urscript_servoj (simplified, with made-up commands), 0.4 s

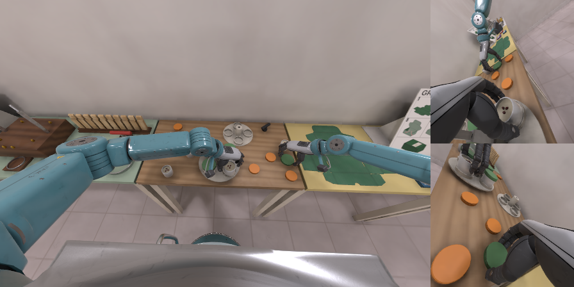R joints 68 61 -95 85 103 -25 -37, 493 -321 796, 0 0 -100, 70 71 0, 56, tips 15 8 125, 21 78 126, 4 79 126. L joints 64 21 -87 98 51 -50 13, 418 -46 839, 0 0 -100, -38 92 0, 63, tips 15 -7 124, 21 -86 125, 4 -86 125. Torso joints 326. Base. Head 2 53. Camera 136 3 1373, 60 2 -80, 4 -100 0
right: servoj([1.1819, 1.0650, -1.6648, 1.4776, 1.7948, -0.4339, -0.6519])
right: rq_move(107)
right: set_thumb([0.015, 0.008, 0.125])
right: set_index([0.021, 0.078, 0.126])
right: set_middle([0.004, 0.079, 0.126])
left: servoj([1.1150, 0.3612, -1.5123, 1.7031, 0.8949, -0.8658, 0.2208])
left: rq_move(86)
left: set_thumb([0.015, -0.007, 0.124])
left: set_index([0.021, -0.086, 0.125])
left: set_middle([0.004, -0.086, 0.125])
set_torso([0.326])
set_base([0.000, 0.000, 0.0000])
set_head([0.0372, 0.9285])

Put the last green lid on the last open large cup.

right: servoj([1.1884, 1.0690, -1.6687, 1.4854, 1.7844, -0.4336, -0.6351])
right: rq_move(160)
right: set_thumb([0.019, 0.056, 0.112])
right: set_index([0.020, 0.050, 0.118])
right: set_middle([0.004, 0.062, 0.121])
left: servoj([1.1180, 0.3621, -1.5105, 1.7075, 0.8970, -0.8701, 0.2225])
left: rq_move(88)
left: set_thumb([0.015, -0.008, 0.124])
